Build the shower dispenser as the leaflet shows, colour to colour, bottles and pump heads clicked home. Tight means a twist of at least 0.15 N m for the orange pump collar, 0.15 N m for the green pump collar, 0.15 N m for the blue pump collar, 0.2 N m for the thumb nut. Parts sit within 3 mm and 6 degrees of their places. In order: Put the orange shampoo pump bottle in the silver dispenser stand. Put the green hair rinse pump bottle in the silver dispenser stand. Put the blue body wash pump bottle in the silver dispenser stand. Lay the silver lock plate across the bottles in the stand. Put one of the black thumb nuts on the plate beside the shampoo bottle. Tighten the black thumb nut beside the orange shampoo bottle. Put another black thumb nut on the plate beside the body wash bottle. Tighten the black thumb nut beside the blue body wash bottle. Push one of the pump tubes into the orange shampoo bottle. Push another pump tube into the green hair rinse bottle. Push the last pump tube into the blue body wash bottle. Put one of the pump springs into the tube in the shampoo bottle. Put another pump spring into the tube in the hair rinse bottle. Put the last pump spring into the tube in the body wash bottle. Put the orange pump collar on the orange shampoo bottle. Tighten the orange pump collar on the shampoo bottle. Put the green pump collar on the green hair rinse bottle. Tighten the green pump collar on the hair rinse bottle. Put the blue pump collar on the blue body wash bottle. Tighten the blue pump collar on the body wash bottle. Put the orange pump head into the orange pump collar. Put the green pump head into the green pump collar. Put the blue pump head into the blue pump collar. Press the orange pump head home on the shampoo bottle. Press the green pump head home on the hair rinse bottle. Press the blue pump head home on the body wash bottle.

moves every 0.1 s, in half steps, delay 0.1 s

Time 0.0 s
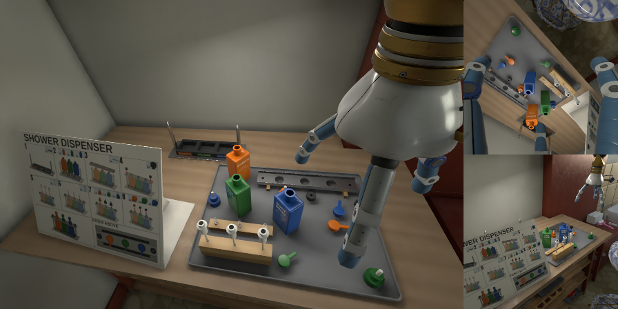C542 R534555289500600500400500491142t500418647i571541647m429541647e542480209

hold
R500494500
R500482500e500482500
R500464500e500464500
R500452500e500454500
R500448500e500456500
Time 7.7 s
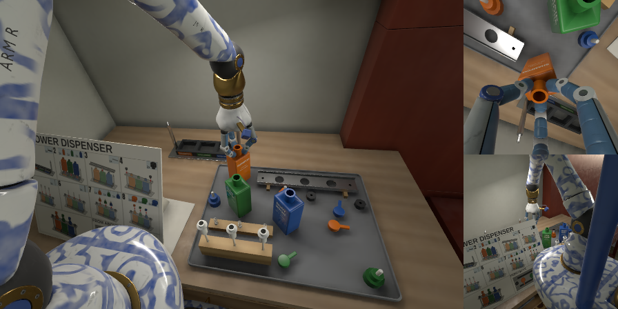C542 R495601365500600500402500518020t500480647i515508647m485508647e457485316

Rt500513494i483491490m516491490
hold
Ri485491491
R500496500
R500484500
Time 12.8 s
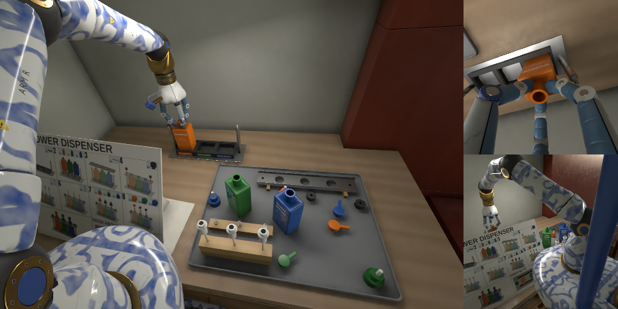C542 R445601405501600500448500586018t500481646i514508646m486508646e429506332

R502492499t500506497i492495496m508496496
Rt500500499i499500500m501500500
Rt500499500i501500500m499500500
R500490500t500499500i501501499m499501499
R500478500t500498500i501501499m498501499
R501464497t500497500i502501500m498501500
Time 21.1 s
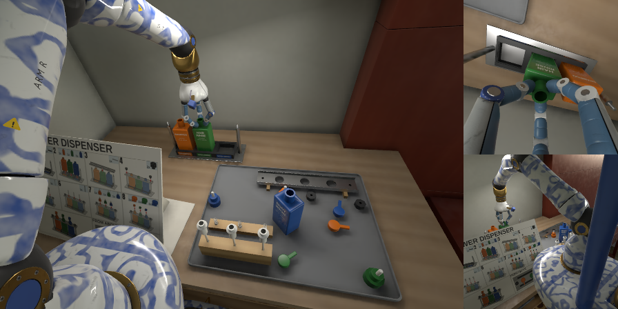C542 R464599401500600501408499540018t500483646i515509646m486508646e442501331

R500518500
R500518500
R500522500
R500526500
Rt500511495m516491491
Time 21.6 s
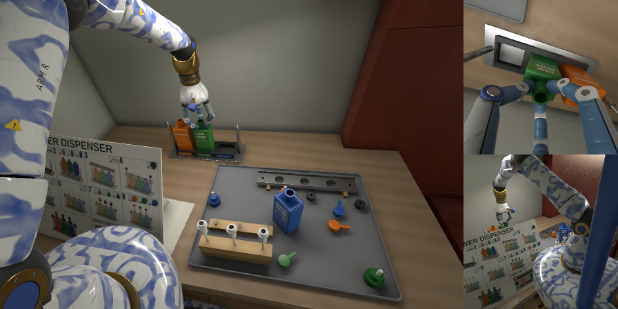C542 R464601401500600502408499540018t500483645i514509645m486508646e442502332

R500524500
hold
hold
R500514500
R500506500e494502502
R500498500e494498500
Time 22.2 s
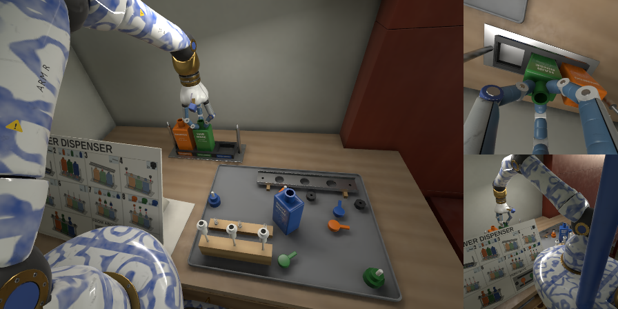C542 R464601401500600502408499540018t500483645i515509645m486508645e442502332

R499494498e496496500
R499494498
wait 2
R502494499t500506497i493495496m508495496
Rt500500499i499500500m501500500
Rt500499500i501500500m499500500
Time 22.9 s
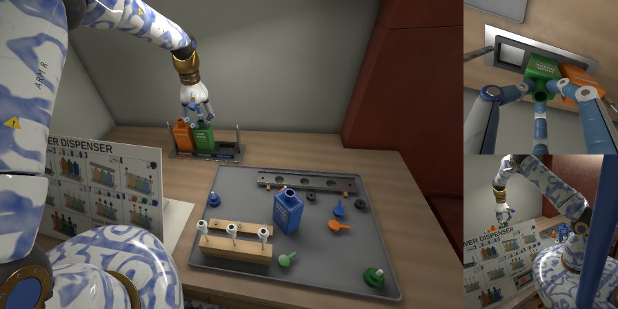C542 R464600401500600501408499540018t500482646i515509646m486508646e441501331

R500492500t500499500i501501500m499501500
R500478500t500498500i501501499m499501499
R501462497t500497500i502501499m498501499
R504462492500502500500t500491500i508504500m492505500
R511472483500504500500t500489501i510505501m489506501
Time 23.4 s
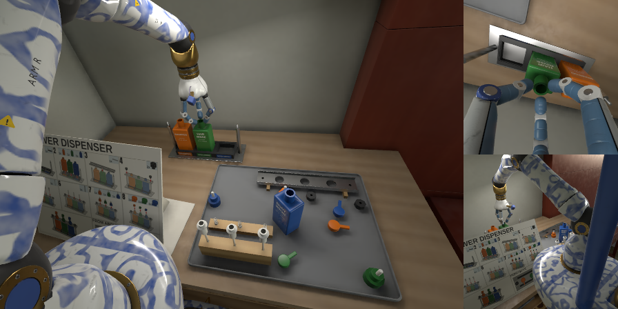C542 R464595401500600502408499540025t500479646i518511646m483510646e441499330

R530480461500508500500
R553484436500514500500
R568490413498522501500
R576496401498528501500t500499500m499501500
R581500397498532501500
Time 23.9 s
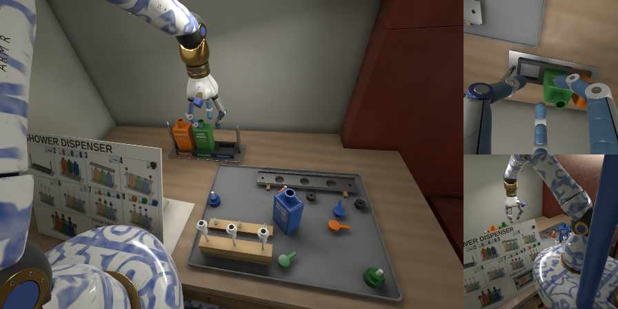C542 R476591386500600502414499551047t500469647i527516647m473515647e444490322

R584502394498534501500i501500500e524466461
R583502395498534501500e523472464
R582502393498532501500e527476464
R582502393498532501500
R583502395498532501500
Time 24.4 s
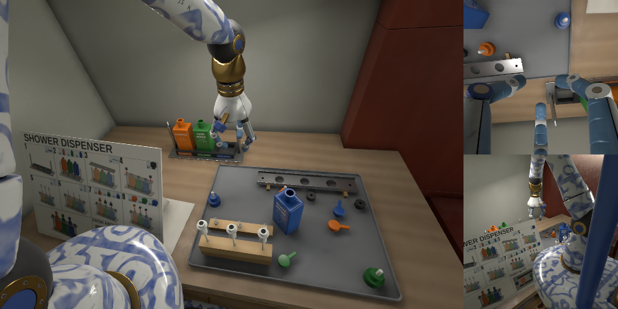C542 R497591358500600502433498574048t500468647i527516647m472516647e451480311

R583500395498534501500
R581500395497532499500
R578502399497530499500
R572504407498526501500
R556504428498518501500
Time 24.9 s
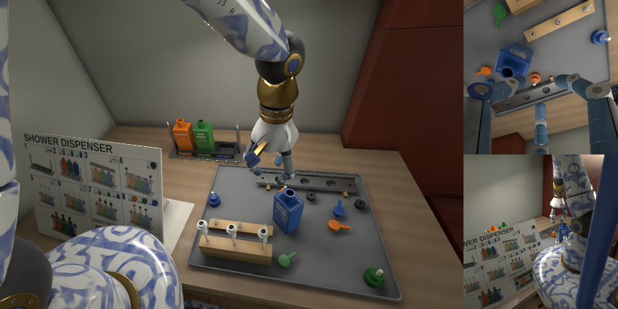C542 R518592331499600502457498590048t500468647i528516647m472516647e461477303

R538502452499510498500
R517500477499504498500e505502502
hold
hold
hold
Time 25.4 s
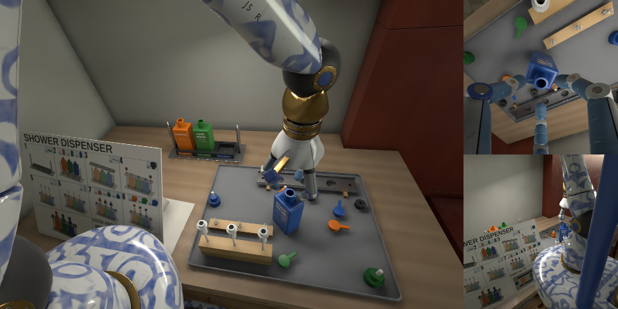C542 R525592322500600501463499593048t500468647i528516647m472516647e466477302

R501518502t500503500i497499500m503498500
R501536504t500505500i495498500m505497500
R501544504t500505500
R501540502t500505500i496497500m505497500
R500524500t500505500i496497500m505497500
